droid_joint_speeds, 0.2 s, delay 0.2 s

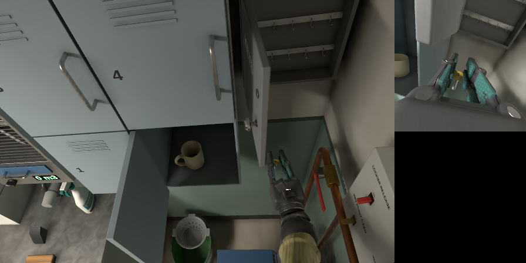R joints 150 -1 23 104 -47 41 24, 841 164 228, 63 77 -9, 78 -63 0, 21. Torso joints 791. Camera 458 -79 981, 31 53 -79, 72 -67 -16

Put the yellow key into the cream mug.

[0.21, -0.16, 0.18, 0.22, -0.01, -0.17, 0.11, 0.90, -0.002]
